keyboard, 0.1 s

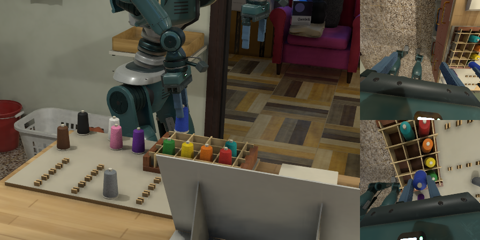R 25 593 1606, 16 99 -5, -32 0 -95, 33. L 249 448 1880, 0 100 0, -51 0 -86, 110. Base. Camera 772, 1 36 93, 100 -3 0

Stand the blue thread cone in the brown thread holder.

R> d22 f4 s3 x33
